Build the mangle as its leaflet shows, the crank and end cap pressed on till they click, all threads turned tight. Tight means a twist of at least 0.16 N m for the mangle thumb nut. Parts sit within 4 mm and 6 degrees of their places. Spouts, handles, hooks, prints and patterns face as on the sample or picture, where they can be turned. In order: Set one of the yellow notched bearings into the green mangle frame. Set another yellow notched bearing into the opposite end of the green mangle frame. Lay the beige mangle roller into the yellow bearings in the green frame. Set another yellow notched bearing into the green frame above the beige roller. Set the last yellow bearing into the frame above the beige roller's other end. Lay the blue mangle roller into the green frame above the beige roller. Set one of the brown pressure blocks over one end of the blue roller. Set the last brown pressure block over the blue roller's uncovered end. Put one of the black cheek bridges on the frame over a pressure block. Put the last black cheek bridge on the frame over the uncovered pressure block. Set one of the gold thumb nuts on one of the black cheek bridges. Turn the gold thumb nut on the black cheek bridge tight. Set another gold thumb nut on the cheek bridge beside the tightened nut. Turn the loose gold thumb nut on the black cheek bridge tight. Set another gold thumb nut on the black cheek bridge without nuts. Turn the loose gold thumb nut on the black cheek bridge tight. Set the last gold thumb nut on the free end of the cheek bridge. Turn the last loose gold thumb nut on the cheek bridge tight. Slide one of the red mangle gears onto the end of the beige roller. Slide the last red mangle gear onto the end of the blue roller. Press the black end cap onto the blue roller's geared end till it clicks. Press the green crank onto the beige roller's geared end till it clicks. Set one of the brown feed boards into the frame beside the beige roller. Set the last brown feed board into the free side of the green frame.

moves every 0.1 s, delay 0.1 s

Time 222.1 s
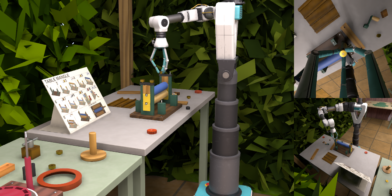C514 R518611850500600500600500508020t500484698i517505699m488511699e586528905

R501498499t500499500i500503500m497500500
Rt500498500i500503500m497500500
Rt500494500i503505500m494501500
Rt500494501i504505500
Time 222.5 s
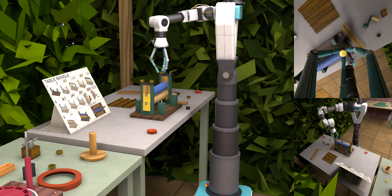C514 R518611850500600500600500508027t500480698i518508699m483511699e586528905

Rm496501500
Ri501502501
hold
Rt500499500
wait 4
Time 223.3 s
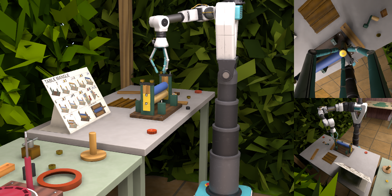C514 R518611850500600500600500508036t500475699i521512700m479512699e586528905

hold
R500500499
hold
hold
R501499498
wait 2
R501493499
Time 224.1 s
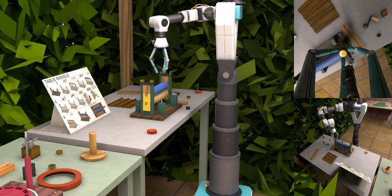C514 R518611850500600500600500508036t500475699i521512700m479512699e586528905

R501487499t500498500i502501499m498501500
R505482503500498500500i502501499
R511483508500495500500i502501500
R521491518500490500500
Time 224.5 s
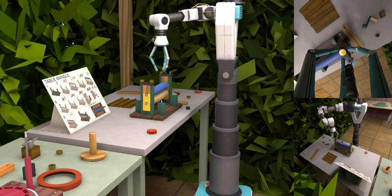C514 R519607851500600500600500509040t500473699i523513699m478513699e588526906

R531501527500486500500
R539512535500481500500
R543522538500478500500
R542531537500477500500
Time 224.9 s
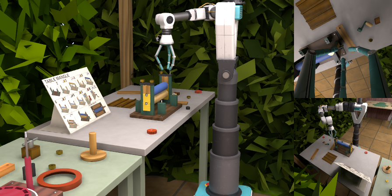C514 R530610861500600500596500528040t500473699i523513699m477514699e604527909

R540540535501477500500
R537546532501477500500
R535550530501477500500
R535551530500477500500
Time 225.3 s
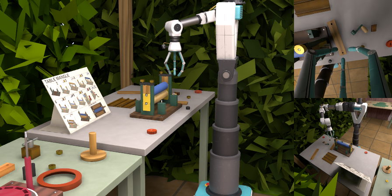C514 R542624873500600500585500552040t500473699i523513699m477514699e620529909

R535550531500477500500
R536549533500476500500
R537546535500476500500
R536542534500477501500
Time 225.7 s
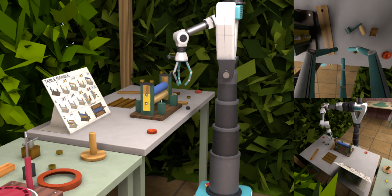C514 R554641884501600500569500573040t500473699i523513699m477514699e630529907

R534536532500480501500
R527531525501484501500
R519525517501489500500
R510517508
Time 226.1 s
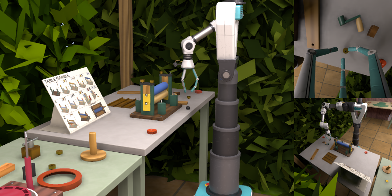C514 R563652894500600500553500585040t500473699i523513699m477514699e635529906

R504509502
R501503500
hold
hold
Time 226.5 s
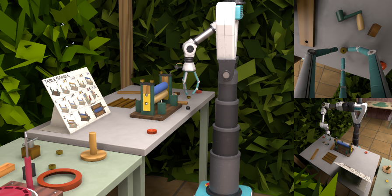C514 R564655895500600500551500586040t500473699i523513699m477514699e635529906

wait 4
R500504499
R500510499
R500515499
R501516499
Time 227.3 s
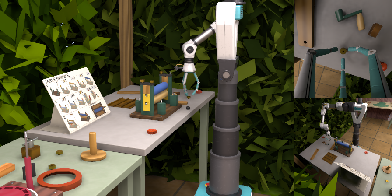C514 R564658895500600500551500586040t500473699i523513699m477514699e633530907

R501512499
hold
hold
Rt500502500i498499500m502498500
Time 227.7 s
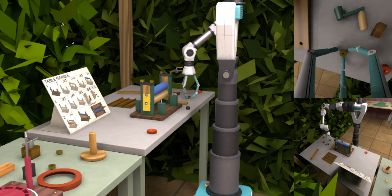C514 R564661895500600500551500586040t500473699i523513699m477514699e631531907

Rt500507500i493496500m507496500
Rt500511500i490494500m510494500
Rt500511500i490494500m510494500
Rt500502500i499499500m501499500
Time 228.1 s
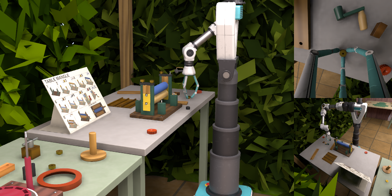C514 R564661895500600500551500586022t500483699i515509700m485509700e631531907

Rt500502499i495497498m505497498
Rt500506497i489494495m510494495
Rt500509497i487492495m513493495
Ri488493495
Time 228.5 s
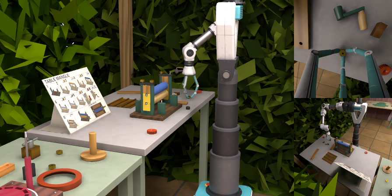C514 R564661895500600500551500586020t500483699i514508699m486508699e631531907

Rt500509497m511493496
hold
hold
R500493498
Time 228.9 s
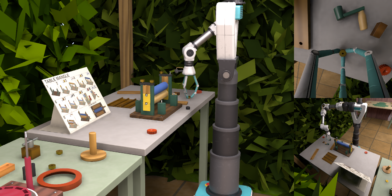C514 R564661895500600500551500586019t500483698i514508699m486508699e631531907

R499486496
R494475489500498500500
R489467480500497500500
R482459471500496500500
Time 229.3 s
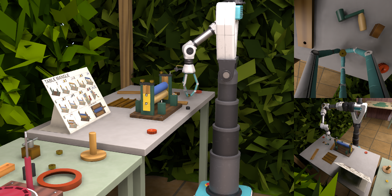C514 R562655892500600500550500587019t500483698i514508699m486508699e633530907

R478455465500495500500
R475452461500495500500
R474451459500494500500
R474451458499494500500e481497505
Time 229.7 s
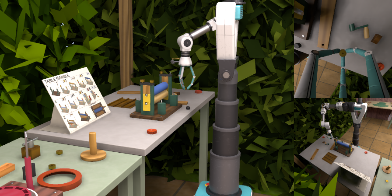C514 R555640881500600500545500589019t500483698i514508699m486508699e630529907

R474451458499494500500e477496504
R474451459500495500500e473496504
R475451459500495500500e470495504
R474451459500494500500
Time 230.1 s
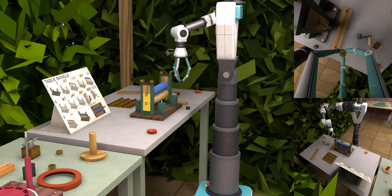C514 R546625868500600500540500592019t500483698i514508699m486508699e621528909

R474450459500494500500i490492496m511492496
R474451459500494500500
R475452459500495500500
R477455462499495500500
